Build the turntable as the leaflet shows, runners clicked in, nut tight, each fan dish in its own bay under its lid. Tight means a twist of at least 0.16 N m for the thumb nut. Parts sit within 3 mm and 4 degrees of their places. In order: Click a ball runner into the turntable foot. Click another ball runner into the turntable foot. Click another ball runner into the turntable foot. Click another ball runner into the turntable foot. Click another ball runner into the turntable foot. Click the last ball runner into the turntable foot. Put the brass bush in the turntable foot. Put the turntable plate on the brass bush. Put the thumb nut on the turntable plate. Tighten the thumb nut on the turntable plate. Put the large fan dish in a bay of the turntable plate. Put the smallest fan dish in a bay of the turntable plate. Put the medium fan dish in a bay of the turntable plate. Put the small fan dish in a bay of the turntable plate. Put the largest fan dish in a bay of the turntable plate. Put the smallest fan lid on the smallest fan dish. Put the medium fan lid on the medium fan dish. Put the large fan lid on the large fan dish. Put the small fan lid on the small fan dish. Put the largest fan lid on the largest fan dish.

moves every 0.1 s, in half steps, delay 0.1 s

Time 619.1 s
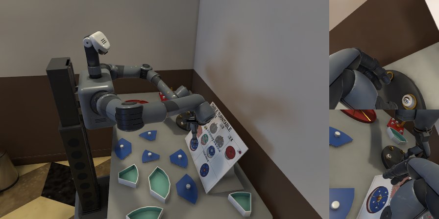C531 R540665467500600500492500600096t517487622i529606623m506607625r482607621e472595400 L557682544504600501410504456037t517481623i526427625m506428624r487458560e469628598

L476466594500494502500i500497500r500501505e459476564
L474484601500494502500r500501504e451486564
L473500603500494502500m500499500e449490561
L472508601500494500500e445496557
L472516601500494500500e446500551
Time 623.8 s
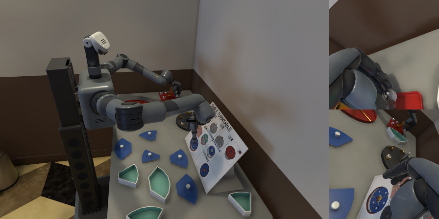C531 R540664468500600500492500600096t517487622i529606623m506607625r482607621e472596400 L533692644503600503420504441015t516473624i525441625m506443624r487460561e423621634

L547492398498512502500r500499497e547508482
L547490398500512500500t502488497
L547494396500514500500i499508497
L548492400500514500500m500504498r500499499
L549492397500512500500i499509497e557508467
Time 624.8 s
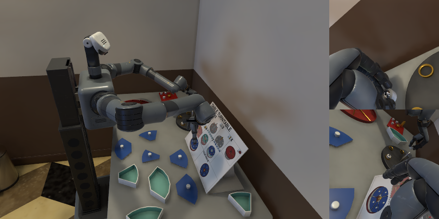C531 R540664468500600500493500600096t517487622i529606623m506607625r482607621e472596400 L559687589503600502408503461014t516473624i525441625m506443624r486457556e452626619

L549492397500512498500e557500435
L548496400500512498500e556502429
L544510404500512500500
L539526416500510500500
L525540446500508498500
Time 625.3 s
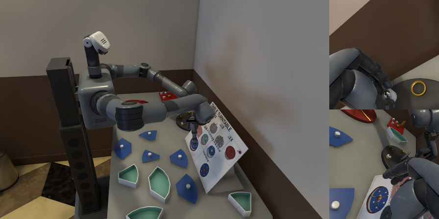C531 R540665468500600500492500600096t517487622i529606623m506607625r482607621e472596400 L572687562502600501404503472014t516473624i525441625m506443624r486457556e467628600

L512542475
L502528496
hold
hold
L500500500
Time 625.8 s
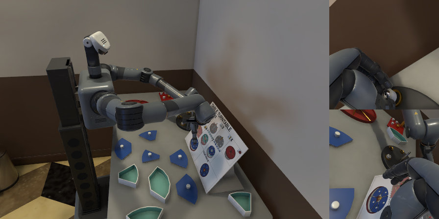C531 R540665468500600500492500600096t517487622i529606623m506607625r482607621e472596400 L575694554503600501403503475014t516473624i525441625m506443624r486457556e470633592

L500504500t503485496i499511496
L502514502t503480494i499513495m500506497
L504526502t503479494m500507497
L502528500i499514495
L500524500
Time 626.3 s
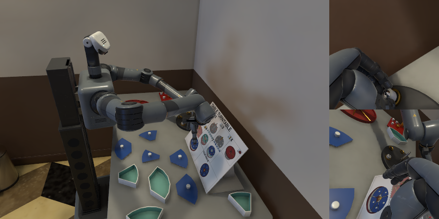C531 R540665468500600500492500600096t517487622i529606623m506607625r482607621e472596400 L576697554503600501403503475014t516472623i525441625m506443624r486457556e470634591

L498514500
L498512500500500502500t504479494
L500504500
L500496500e502488502
L500494498
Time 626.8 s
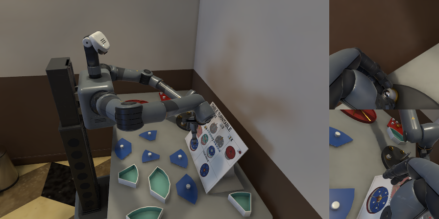C531 R540664468500600500492500600096t517487622i529606623m506607625r482607621e472596400 L576699554503600501403503475013t516472624i525441625m506443624r486457556e470635591

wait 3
L500496500t503484496i499511496m500505498
L500498500t501495499i500504499m500502499
Lt500501500i500499500m500499500
L498494498t500501500i500498500m500498500
L498472500t500501500i500498500m500498500
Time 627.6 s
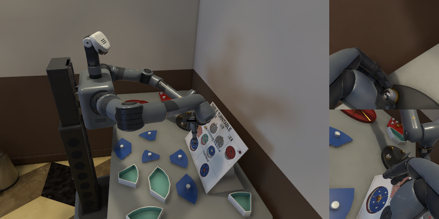C531 R540664468500600500492500600096t517487622i529606623m506607625r482607621e472596400 L576698554503600501403503475017t516474624i525440626m506442625r486457556e471634591

L496446504t500502500i500498500m500498500
L489422515500504500500t500505500i501493500m500493500r500501502
L476414530500508500500t501509500i501488500m500487500r500502506
L462422553500514500500t501512500i501485499m500484500r500502508e462454575
L450444573500518502500t501507500r500502506e447462585
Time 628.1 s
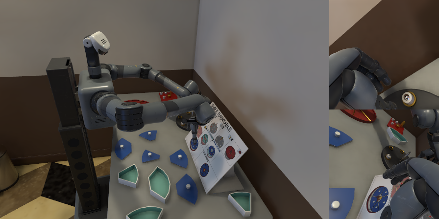C531 R540665467500600500493500600096t517487622i529606623m506607625r482607621e472596400 L573681558504600501402504479033t516480624i526430625m506432625r487459560e469627598

L441468585500520502500t500502500r500501504e433472588
L435488590500522502500i500499500r500500503
L433504590498524502500
L435510590498524502500
L433520590500522502500
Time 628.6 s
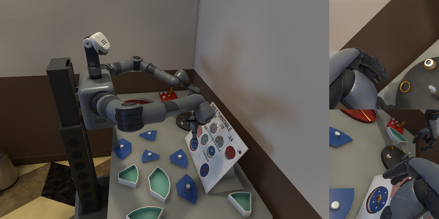C531 R540664468500600500492500600096t517487622i529606623m506607625r482607621e472596400 L557676581504600500400504499045t517484624i526423625m506423625r487460566e451621620

L433522590500522502500e420484547
Re502496500 L435524590498524502500e425478537
L435524590498524502500
L437524588498522502500
L437522588500522502500
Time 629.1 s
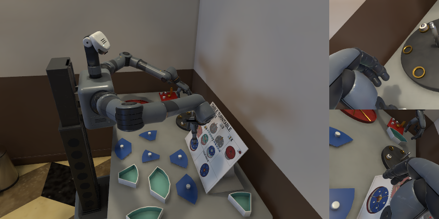C531 R540665468500600500492500600096t517487622i529606623m506607625r482607621e472596400 L540681605503600500402503520045t517484624i526423625m506423625r487460567e430617632

L437520588500522502500
L437520588500522502500
L437520590500524500500
L437522588498524500500
L435522588498524502500
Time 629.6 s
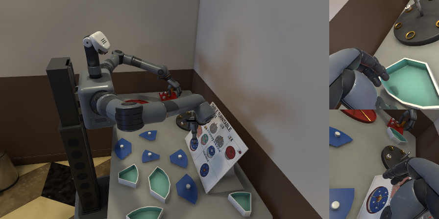C531 R540665468500600500492500600096t517487622i529606623m506607625r482607621e472596400 L523687629503600499408503540045t517484624i526423625m506423625r487460567e415615636

L437520586500524502500
L439520583500522502500e488504501
L445520579500520500500
L461522560500516500500
L473526536500510502500
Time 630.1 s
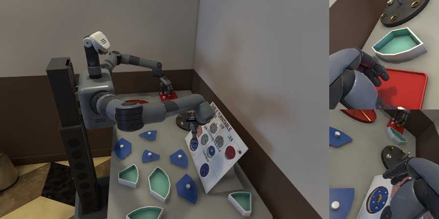C531 R540665468500600500492500600096t517487622i529606623m506607625r482607621e472596400 L507693651503600499418503557045t517484624i526423625m506423625r487460567e410616637

L489518515
L496506504
hold
hold
L500510500500500498500t500496500i500503500m500503500
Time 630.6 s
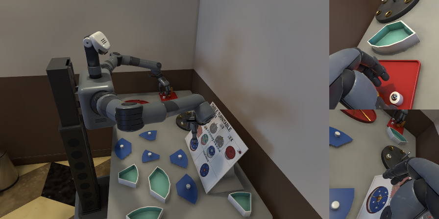C531 R540665468500600500492500600096t517487622i529606623m506607625r482607621e472596400 L505696654502600499419503559045t517484624i526423625m506423625r487460567e410619637

L500520500t500494500i500505500m500505500
L500528500502500498500t500494500i500505500m500505500
L500530500502500498500t500495500i500505500m500505500
L500524498t500495500i500505500m500505500
L500516498t500495500i500505500m500505500
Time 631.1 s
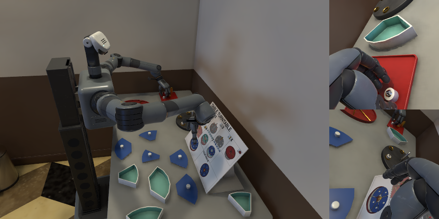C531 R540665468500600500492500600096t517487622i529606623m506607625r482607621e472596400 L505702654504600499419504559032t517478624i526429625m506429625r487460567e411621637

Lt500495500i500505500m500505500
L500502500t500495500i500505500m500506500
Lt500495500i500505500m500506500
Lt500494500i499505500m500506500
Lt500497500m500506500
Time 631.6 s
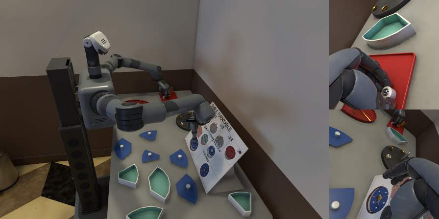C531 R540665468500600500492500600096t517487622i529606623m506607625r482607621e472596400 L505703654504600499419504559018t517471624i525436625m506438625r487460567e411622636

Lt500497499i500502499m500501499
Lt501492498i500503499m500502499r500500499
Lt501488496i500505498m500503497r500500497
Lt501489497m500504498
L500496500t501491497r500500497
L500476498t501491498r500500497
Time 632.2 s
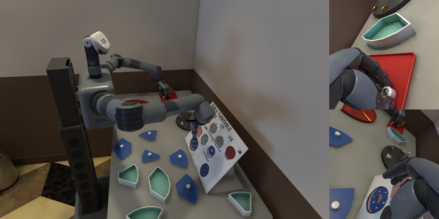C531 R540665468500600500492500600096t517487622i529606623m506607625r482607621e472596400 L505703654504600499419504559015t516469624i525437625m506439624r487460564e411622636

L503452492r500500497
L509438469500496500500
L517438444500492500500r500500497
L525456422500488500500
L530478407500486502500t502489497i500506498m500505498r500499497e496474498
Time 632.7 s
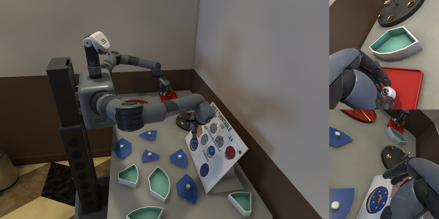C531 R540664468500600500492500600096t517487622i529606623m506607625r482607621e472596400 L507692648504600499418504557015t516469624i525437625m506439624r487460560e407616637

L534494403498486502500t502488496i499507498e506480497
L534502403498486500500t502487496
L532508401500486500500m500505498r500499499
L534506401500486500500
L534504399500484498500r500499499
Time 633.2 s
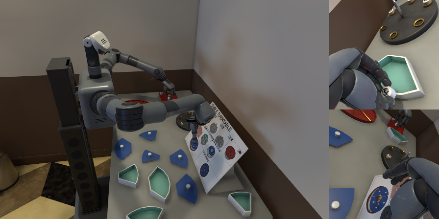C531 R540665468500600500492500600096t517487622i529606623m506607625r482607621e472596400 L516689622503600500411503546014t517469623i525437625m506440624r487458557e409612636

L534504401500484498500
L534506401500484500500
L534506401500484500500
L534506403500484498500
L534506403500486498500
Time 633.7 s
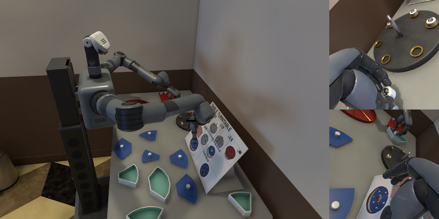C531 R540665468500600500492500600096t517487622i529606623m506607625r482607621e472596400 L525691595502600500406502533014t517469623i525437625m506440624r486457556e419618635

L532504405498486500500e562540479
L529504415498486500500e556534477
L523512436500490498500e546530478
L513520461500494498500
L505514484
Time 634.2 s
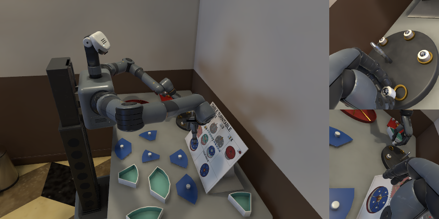C531 R540665467500600500492500600096t517487622i529606623m506607625r482607621e472596400 L532693572502600499402503522014t517469623i525437625m506440624r486457556e434628630

L500506496500500500500
hold
hold
L498514500500500498500t502486496i499509498m500506498
L496528502500500496500t502481494i499511497m500508497
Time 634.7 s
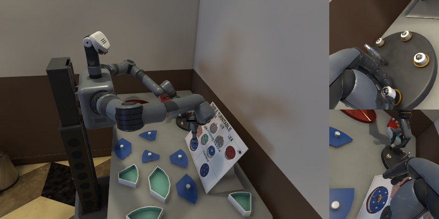C531 R540665468500600500492500600096t517487622i529606623m506607625r482607621e472596400 L533695570503600499402503521014t517469623i525437625m506440624r486457556e436630629

L496530502m500509497
L498524502t502480493i499511496
L498516500t503481494i499512496m500509496
L498512500
L498504500m500508497
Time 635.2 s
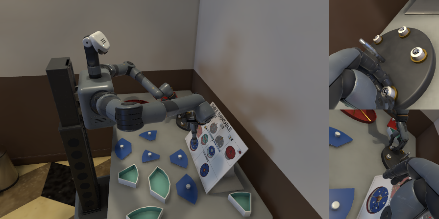C531 R540664467500600500492500600096t517487622i529606623m506607625r482607621e472596400 L533699570505600499402505521013t516468623i525438625m506440624r486457556e435634629

L498494500
L498494500
L498494500
hold
hold
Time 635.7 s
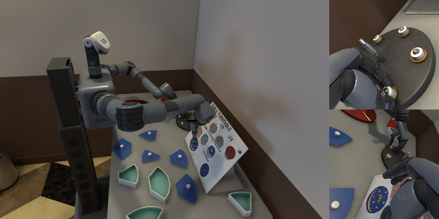C531 R540665468500600500492500600096t517487622i529606623m506607625r482607621e472596400 L533699570504600499402504521013t517468624i525437625m506440625r486457556e435633629

L498496500t502485495i499509497m500507497
L498498500t501495499i500503499m500502499
Lt500501500i500499500m500499500
L498492500t500501500i500499500m500499500
L498476504500498500500t500502500i500499500m500498500
L497458512500496500500t500502500i500499500m500498500
L491458539500486500500t500506500i500495500m500494500r500501502
L484468568500476500500t500510500i501490500m500489500r500501505
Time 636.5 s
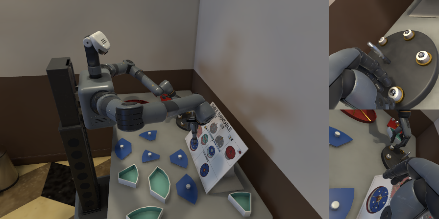C531 R540665468500600500492500600096t517487622i529606623m506607625r482607621e472596400 L532693572505600499402505518019t516471624i525434625m506436625r486457556e433631630

L478478592500468502500t500512500i501489500m500487500r500502507e454470520
L479480602500466502500r500502506e451468518
L477482604500464500500r500501505e451468516
L475484603500464500500
L477482602500464502500r500500502
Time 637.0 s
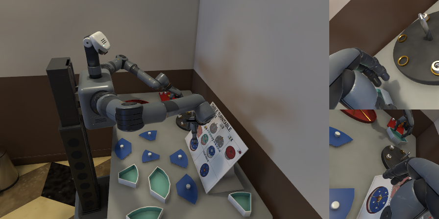C531 R540665468500600500492500600096t517487622i529606623m506607625r482607621e472596400 L527687598504600500401504487044t516483624i526423625m506423625r487460565e421623635

L477482604502464502500
L477482604502464500500r500500501
L477484604500464500500
L477482604500464502500
L477482604500464502500
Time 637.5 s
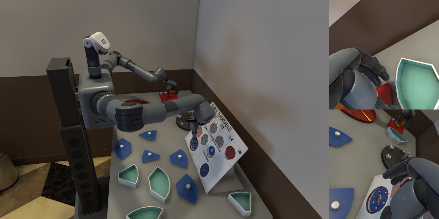C531 R540664468500600500492500600096t517487622i529606623m506607625r482607621e472596400 L520683626504600501411504455045t516484624i526423625m506423625r487460567e410617637

L479484602502464500500e482478500
L477484604502464500500
L477486602500464502500
L477494604500464502500
L479510602502464500500
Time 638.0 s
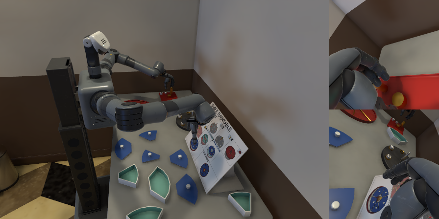C531 R540665468500600500492500600096t517487622i529606623m506607625r482607621e472596400 L514679654502600502430503428045t516484624i526423625m506423625r487460567e405612636

L478528598502466500500
L481552580500472500500
L485568559500478500500
L493566533502488500500
L497552512
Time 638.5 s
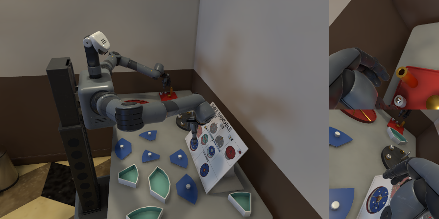C531 R540665468500600500492500600096t517487622i529606623m506607625r482607621e472596400 L509691675501600502451502413045t516484624i526422625m506422625r487460567e408618637

L498528502
hold
hold
hold
L500510500t500497500i500504500m500504500
L500522498t500495500i499506500m500506500
